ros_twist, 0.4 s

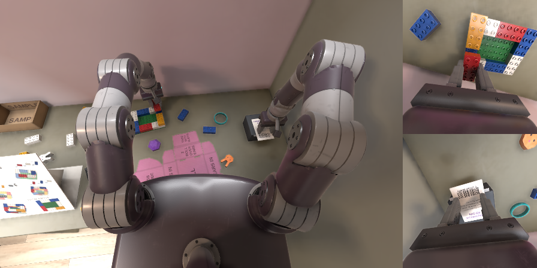R 404 -289 102, 0 0 -100, -6 100 0, 46. L 566 225 77, 1 0 -100, -28 96 0, 30. Base. Head 0 63. Camera 7 0 846, 45 0 -89, 0 -100 0

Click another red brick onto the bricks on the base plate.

right_twist: {linear: {x: 0.000, y: 0.000, z: 0.000}, angular: {x: 0.00, y: 0.00, z: 0.00}}
right_gripper: {position: 0.046}
left_twist: {linear: {x: -0.005, y: -0.004, z: -0.011}, angular: {x: 0.00, y: 0.00, z: 0.00}}
left_gripper: {position: 0.020}
cmd_vel: {linear: {x: 0.000, y: 0.000}, angular: {z: 0.000}}
head: {pan: 0.00, tilt: 0.00}
